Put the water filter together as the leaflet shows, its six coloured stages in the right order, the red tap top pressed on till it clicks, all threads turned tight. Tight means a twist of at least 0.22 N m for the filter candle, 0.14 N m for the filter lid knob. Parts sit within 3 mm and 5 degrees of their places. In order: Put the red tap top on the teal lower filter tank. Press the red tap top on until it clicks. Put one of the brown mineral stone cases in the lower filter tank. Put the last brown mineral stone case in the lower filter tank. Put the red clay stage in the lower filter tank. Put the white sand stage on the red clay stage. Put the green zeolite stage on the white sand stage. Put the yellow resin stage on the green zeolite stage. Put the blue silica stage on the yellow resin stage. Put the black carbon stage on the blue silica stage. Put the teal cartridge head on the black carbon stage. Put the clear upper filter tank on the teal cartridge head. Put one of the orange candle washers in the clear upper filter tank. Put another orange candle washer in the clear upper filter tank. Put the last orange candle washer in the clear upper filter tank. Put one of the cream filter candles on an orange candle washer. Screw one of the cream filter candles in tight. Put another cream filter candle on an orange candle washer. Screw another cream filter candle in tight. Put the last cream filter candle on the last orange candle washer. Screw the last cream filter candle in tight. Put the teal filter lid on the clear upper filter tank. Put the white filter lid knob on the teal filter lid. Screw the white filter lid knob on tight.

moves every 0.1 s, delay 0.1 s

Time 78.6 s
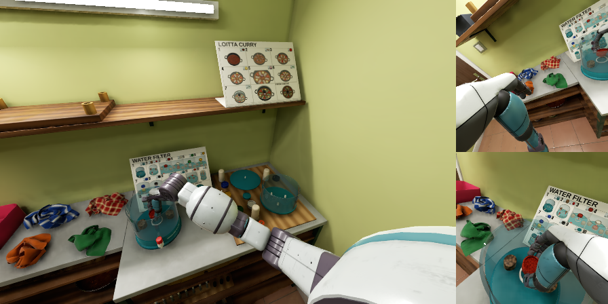C531 R415662379474595484445499584043t521527653i534590655m509591654e548640323 L356616281500600501555500417119t521513652i530370654m506370654e362596148 E467531

R500519500
R500512500
R501509499
R500506500
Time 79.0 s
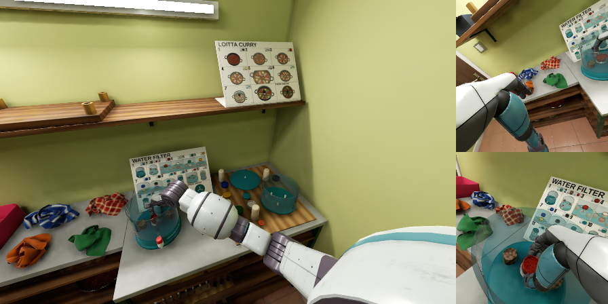C530 R415667379474595484445499584043t521527653i534590655m509591654e548641322 L356616281500600501555500417119t521513652i530370654m506370654e362596148 E467531

hold
hold
hold
hold
R499505501
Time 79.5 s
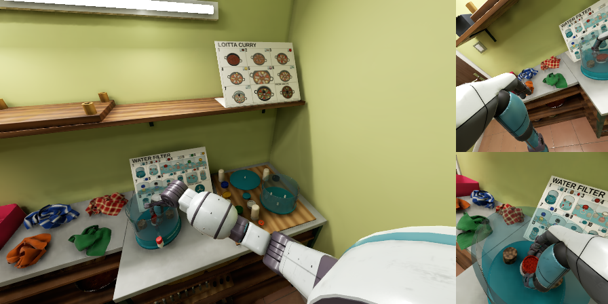C530 R415667379475595484445500584043t522527653i534590655m509590654e548641322 L356616281500600501555500417119t521513652i530370654m506370654e362597148 E467531

hold
R498505501
hold
R497505500
hold
R498505499
R499505498
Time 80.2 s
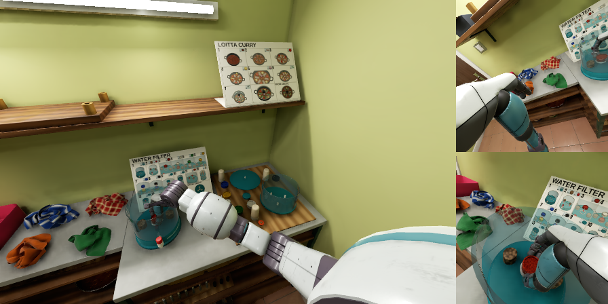C530 R415667379475595484445500584043t522527653i534590655m509590654e547641322 L356616281500600501555500417119t521513652i530370654m506370654e362597148 E467531

hold
R500505498
R500505499
R501504500
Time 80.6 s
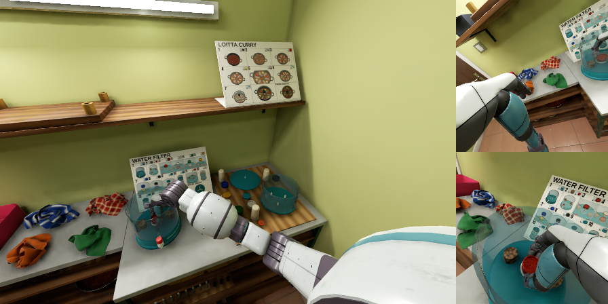C530 R416667379475596483445500584043t522527653i534590655m509590654e548641322 L356616281501600501555500417119t521513652i530370654m506370654e362596148 E467531

hold
R501504501t499511498i499494499
R500504502
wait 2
R499505502
